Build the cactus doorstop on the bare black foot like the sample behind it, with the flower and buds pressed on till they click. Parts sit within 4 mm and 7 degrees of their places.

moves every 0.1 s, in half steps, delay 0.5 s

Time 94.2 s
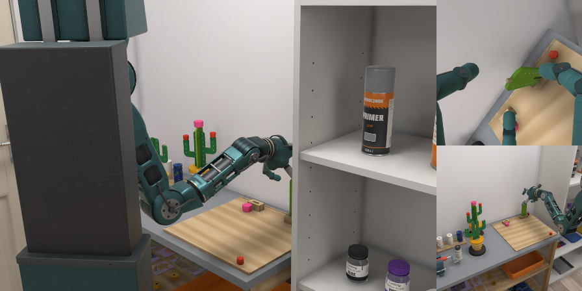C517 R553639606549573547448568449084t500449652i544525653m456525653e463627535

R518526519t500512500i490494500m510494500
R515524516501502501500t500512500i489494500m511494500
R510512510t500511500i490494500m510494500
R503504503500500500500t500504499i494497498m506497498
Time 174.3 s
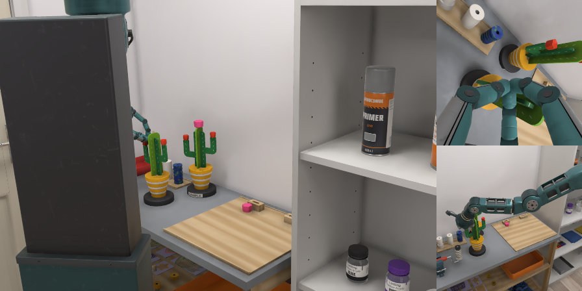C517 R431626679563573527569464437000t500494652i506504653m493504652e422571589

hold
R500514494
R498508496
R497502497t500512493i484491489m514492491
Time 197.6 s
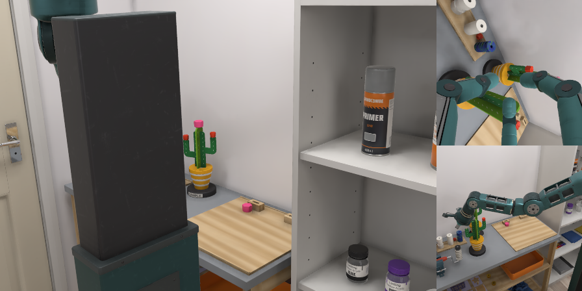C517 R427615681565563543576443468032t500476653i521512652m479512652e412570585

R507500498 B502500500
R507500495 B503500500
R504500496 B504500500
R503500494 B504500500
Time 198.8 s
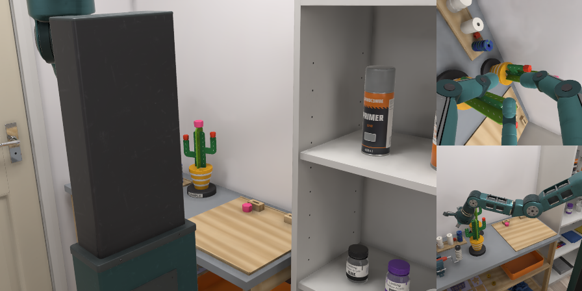C517 R429615681566563542575443467032t500476653i521512652m479512652e412573586

R515500484 B511500500
R516500482 B511500500
R516500482 B512500500
R518500481 B513500500
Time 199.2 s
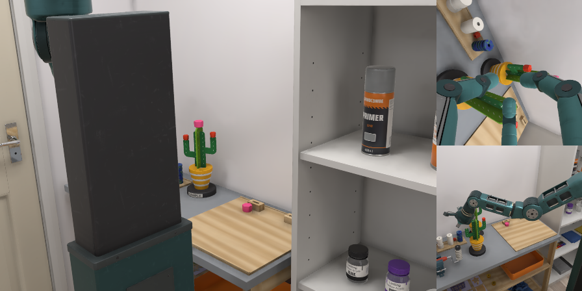C517 R429615681565563542576443467032t500476653i521512652m479512652e411576586

R518500481 B513500499
R519500479 B514500499
R519500479 B515500500
R520500478 B515500500
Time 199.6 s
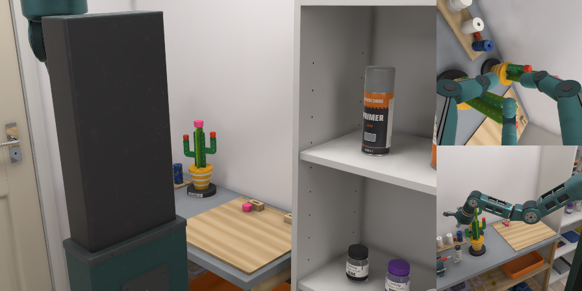C517 R429615681566563542575443467032t500476653i521512652m479512652e410580586

R520500478 B515500500
R522500477 B515500500
R522500477 B516500500
R522502477 B517500500
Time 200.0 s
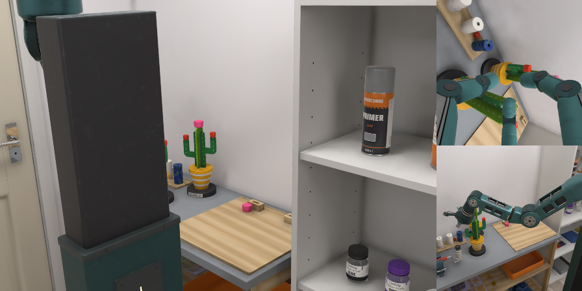C517 R429615681565563542576444467032t500476653i521512652m479512652e408584587

R522500477 B517500500
R522500477 B517500500
R523500475 B517500500
R524500474 B517500500
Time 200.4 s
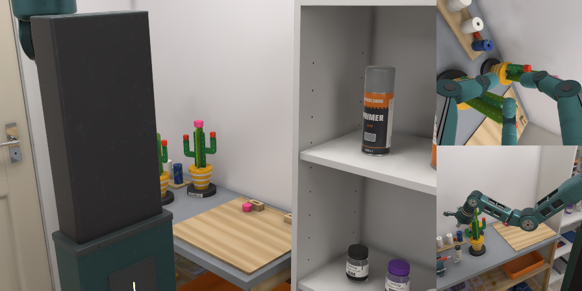C517 R429615681566563542575443467032t500476653i521512652m479512652e406588588

R524500474 B518500500
R524500474 B518500500
R523500475 B518500500
R523500475 B518500499
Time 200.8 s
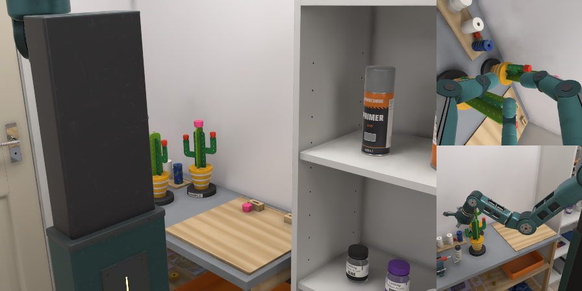C517 R429615681566563542576443467032t500476653i521512652m479512652e403591589

R526500475 B518500499
R524500474 B517500500
R524500474 B517500500
R524500474 B518500500
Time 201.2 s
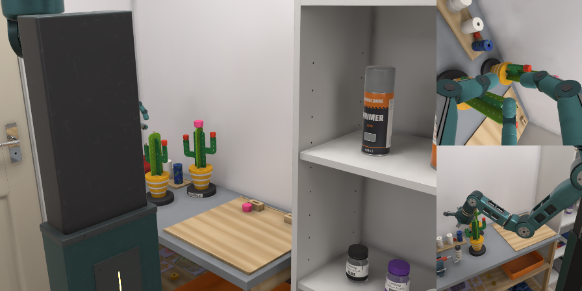C517 R429615681565563542576444467032t500476653i521512652m479512652e400594590

R523500475 B518500500
R522500477 B517500500
R522500477 B517500500
R523500475 B517500500
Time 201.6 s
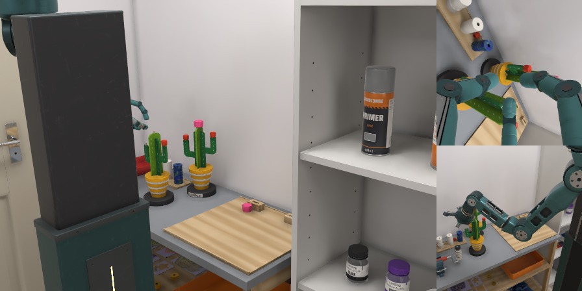C517 R429615681566563542575443467032t500476653i521512652m479512652e397597592

R523500475 B516500500
R522500477 B516500500
R522500477 B516500500
R520500478 B515500500
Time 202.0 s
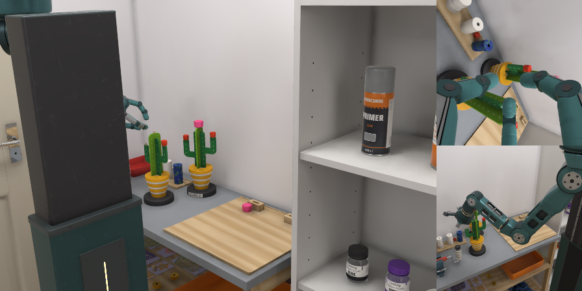C517 R429615681566563542575444467032t500476653i521512652m479512652e394599594

R519500479 B514500499
R519500479 B514500499
R519500479 B514500500
R518500481 B513500500
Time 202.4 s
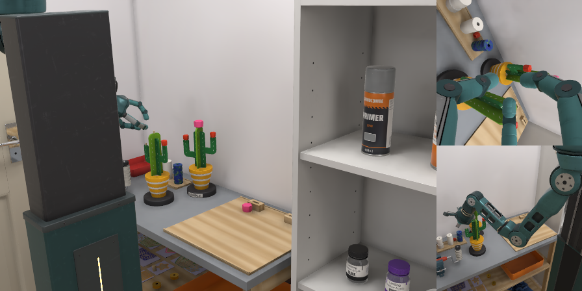C517 R429615681566563542575444467032t500476653i521512652m479512652e391600595

R516500482 B513500500
R516500482 B512500500
R515500484 B511500500
R515500484 B511500500
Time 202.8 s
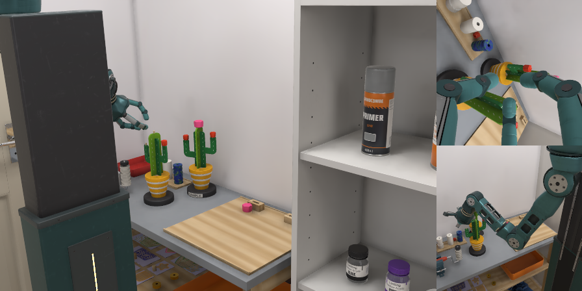C517 R429615681566563542575443467032t500476653i521512652m479512652e388602597

R515498484 B510500500
R512498487 B509500500
R511500488 B508500500
R511500488 B508500500
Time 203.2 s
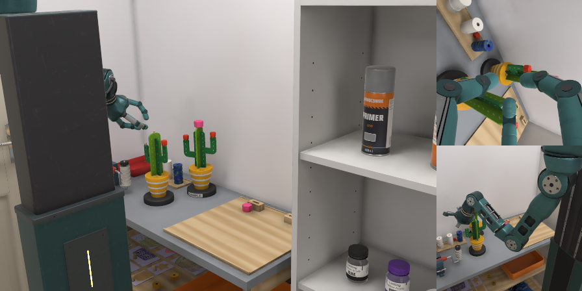C517 R429615682566563542575443467032t500476653i521512652m479512652e385603598

R510500490 B507500500
R508500491 B506500500
R507500493 B506500500
R507500493 B505500500
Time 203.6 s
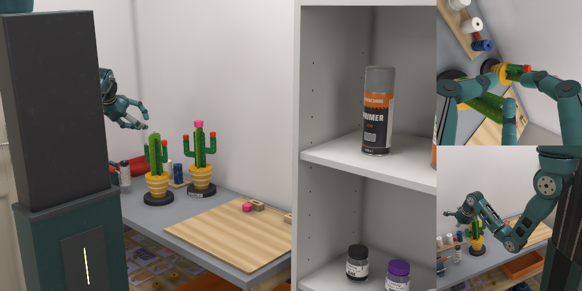C517 R429615681566563542575443466032t500476653i521512652m479512652e383603599

R505500494 B504500500
R504500496 B503500500
R504500496
hold
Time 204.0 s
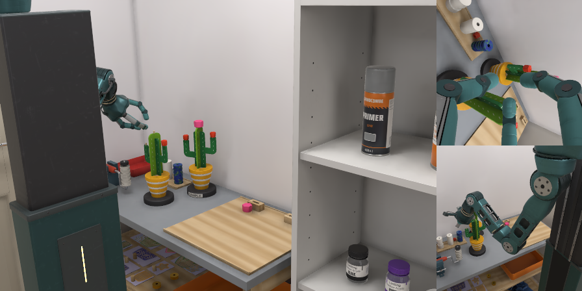C517 R429615682566563542575443467032t500476653i521512652m479512652e382604600

R499500499
R496498499
B501500499
R497500500 B501500497
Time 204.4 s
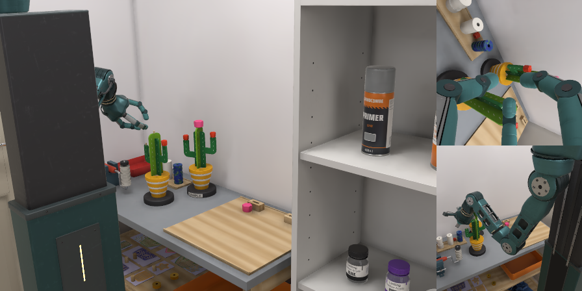C517 R429615682566563542575443466032t500476653i521512652m479512652e381604601

B500500496
R497500500500498500500 B500500495
R496500502 B500500495
R493500502 B500500494
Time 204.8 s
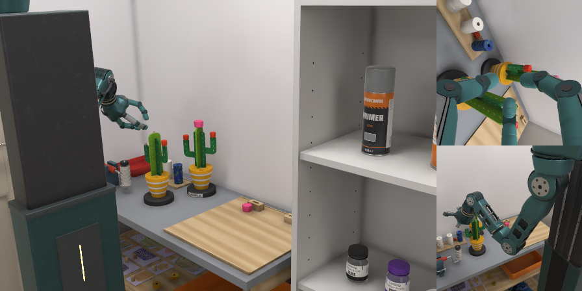C517 R429615681566563542575443466032t500476653i521512652m479512652e381604601

R492500503500498500500 B500500493
R489500503 B500500492
R487500505500498500500 B500500491
R487500505500496500500 B500500491
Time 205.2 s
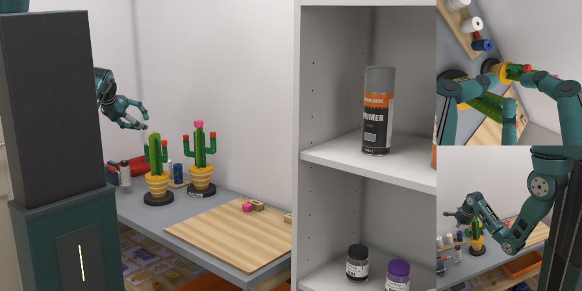C517 R429615681566563541575443466032t500476653i521512652m479512652e381604601

R487498505500496500500 B500500490
R485500505500496500500 B500500489
R483500506500496500500 B500500488
R482500508500496500500 B500500487
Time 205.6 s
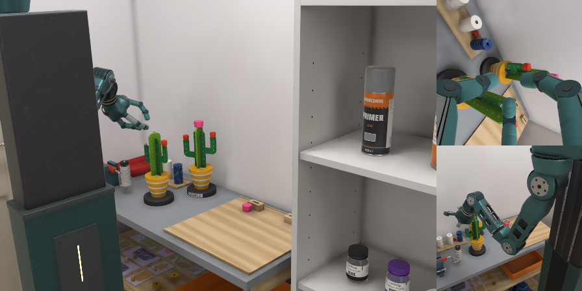C517 R430615681566563541575443466032t500476653i521512652m479512652e381604601

R479500508500496500500 B500500487
R479500508500494500500 B500500486
R479500508500494500500 B500500485
R476500508500494500500 B500500484
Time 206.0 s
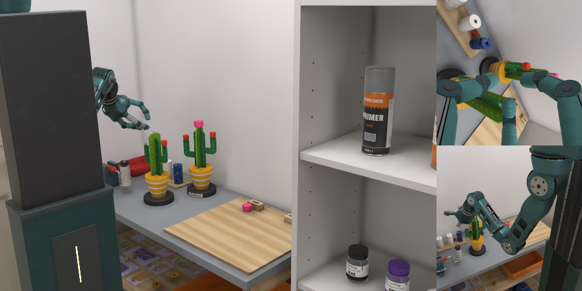C517 R431615681566563541575443465032t500476653i521512652m479512652e381604601

R475500509500494500500 B500500483
R474500511500494500500 B500500483
R474500511500494500500 B500500482
R472500510500494500500 B500500482
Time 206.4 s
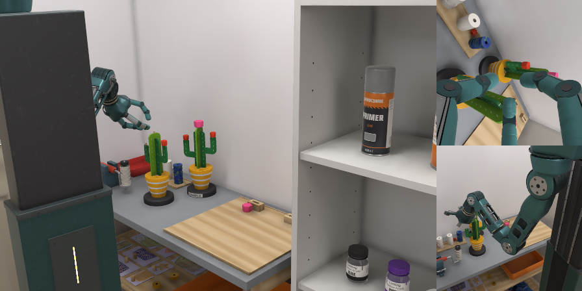C517 R431615680567563540575443465032t500476653i521512652m479512652e382604601

R471500511500492500500 B500500481
R469500513500492500500 B500500480
R469500513501492501500 B500500480
R467500513501492501500 B500500479
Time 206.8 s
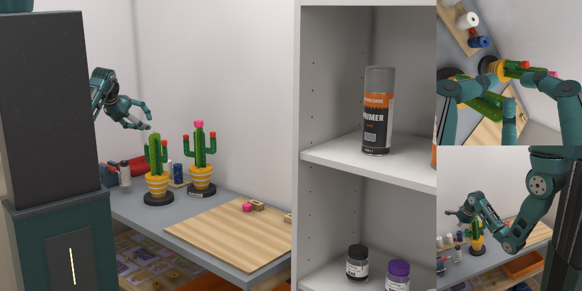C517 R432615680567563540574443465032t500476653i521512652m479512652e382605601

R465500514500492500500 B500500479
R465500514500492500500 B500500478
R465500514499492501500 B500500478
R464500513499492501500 B500500477
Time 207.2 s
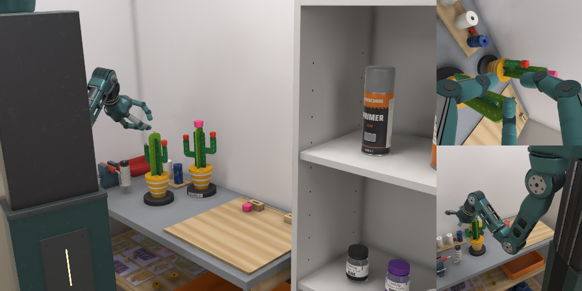C517 R433615680567562540574443464032t500476653i521512652m479512652e383605601

R462500514500490500500 B500500477
R462500514500490500500 B500500476
R461498516500490500500 B500500476
R461500516500492500500 B500500476
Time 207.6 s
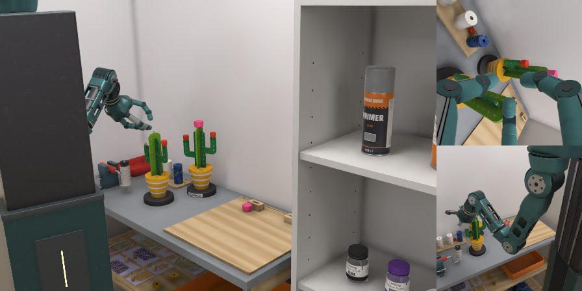C517 R433615680567562540574444464032t500476653i521512652m479512652e384605601

R460500517500490500500 B500500475
R460500517500490500500 B500500475
R460500517500490500500 B500500475
R460500517500490500500 B500500475
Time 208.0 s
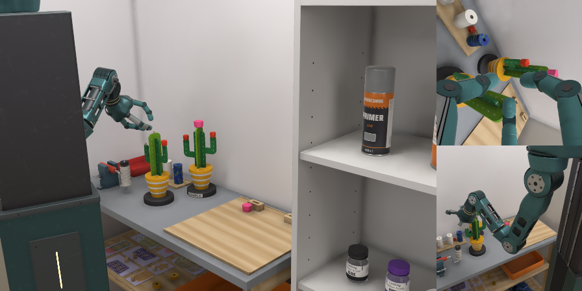C517 R433615679567563539574444464032t500476653i521512652m479512652e384605601

R458500516501490501500 B500500474
R458500516501490501500 B500500474
R457500517500490500500 B500500474
R457500517500490500500 B500500474
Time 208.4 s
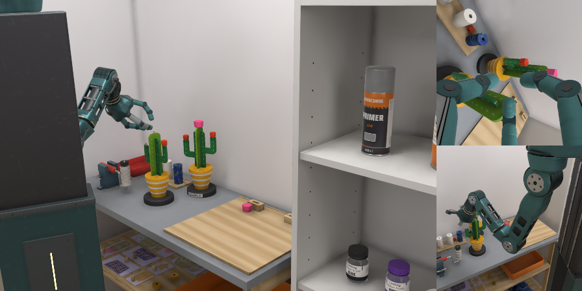C517 R434615679567563539574443464032t500476653i521512652m479512652e385606601

R457500517500488500500 B500500474
R457500517500488500500 B500500474
R457500517500490500500 B500500474
R457500517500490500500 B500500474
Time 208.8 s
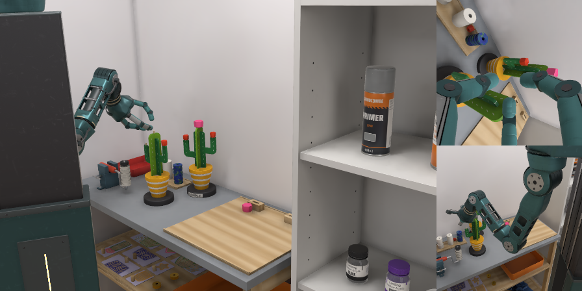C517 R434615679567563539574444463032t500476653i521512652m479512652e386606600

R458500519500490500500 B500500475
R457500517500490500500 B500500475
R457500517500490500500 B500500474
R457500517500490500500 B500500474
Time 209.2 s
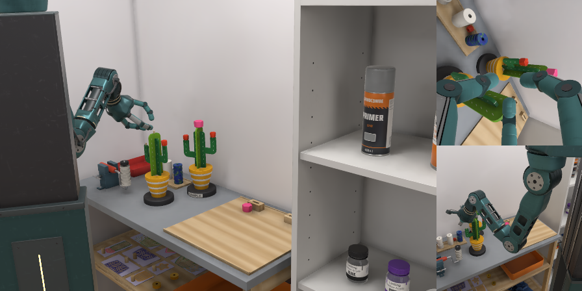C517 R434615679567563539574443463032t500476653i521512652m479512652e387606600

R460500517500488500500 B500500475
R460500517501488501500 B500500476
R457500517501490501500 B500500475
R457498517500490500500 B500500475
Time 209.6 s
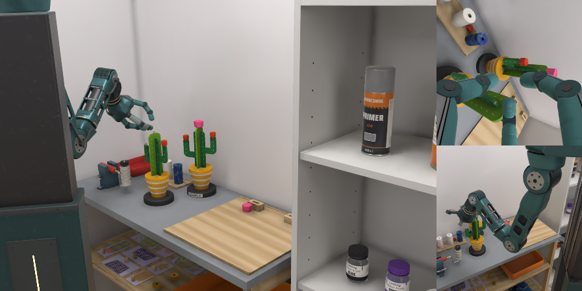C517 R434615679568563539574443463032t500476653i521512652m479512652e388606600

R460500517500490500500 B500500476
R460500517500490500500 B500500477
R461500516499490501500 B500500477
R461500516499490501500 B500500477
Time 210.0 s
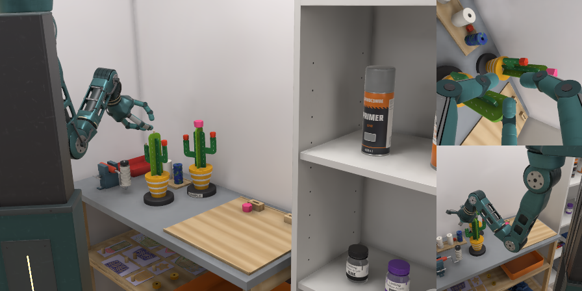C517 R434615679567563539574443463032t500476653i521512652m479512652e389607600

R461500516500492500500 B500500477
R462500514500492500500 B500500478
R462500514500490500500 B500500479
R462500514500490500500 B500500479
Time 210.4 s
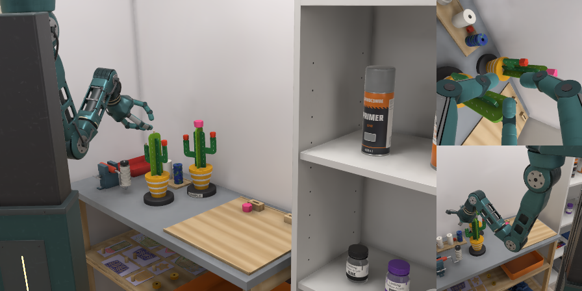C517 R434615679568562539574443463032t500476653i521512652m479512652e389607599

R464500516500490500500 B500500479
R465500514500492500500 B500500480
R467500513500492500500 B500500481
R467500513501492501500 B500500482
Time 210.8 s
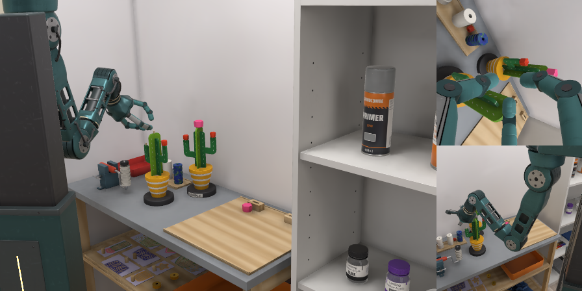C517 R434615679568563539574443463032t500476653i521512652m479512652e390607600

R468500514501492501500 B500500482
R469500513500492500500 B500500482
R469500513500492500500 B500500483
R471500511500492500500 B500500484
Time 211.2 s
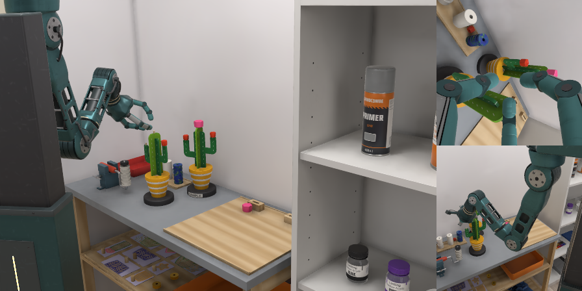C517 R433615679567563539574443464032t500476653i521512652m479512652e391607599

R471500511500494500500 B500500485
R474500511500494500500 B500500485
R474500511500494500500 B500500486
R476500511500494500500 B500500487
